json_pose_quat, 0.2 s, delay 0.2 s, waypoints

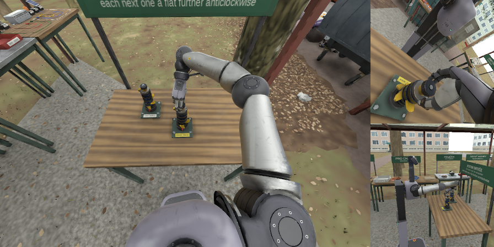R 509 -71 191, 1 1 -100, -89 46 0, 44, tips 13 11 105, 20 68 106, 5 67 105, -8 35 50. Base. Head -11 57. Camera 121 -15 627, 54 -10 -84, -19 -98 0
{"arm": {"position": [0.509, -0.071, 0.191], "rotation": [0.004, -0.522, 0.853, 0.001], "gripper": 0.044, "thumb": [0.013, 0.011, 0.105], "index": [0.020, 0.068, 0.106], "middle": [0.005, 0.067, 0.105], "ring": [-0.008, 0.035, 0.050]}, "base": [0.000, 0.000, 0.000], "head": [-0.192, 0.988]}

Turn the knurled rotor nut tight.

{"arm": {"position": [0.508, -0.070, 0.192], "rotation": [0.003, -0.887, 0.462, -0.001], "gripper": 0.045, "thumb": [0.013, 0.010, 0.105], "index": [0.020, 0.069, 0.106], "ring": [-0.008, 0.034, 0.055]}, "base": [-0.001, 0.000, -0.001], "head": [-0.194, 0.986]}
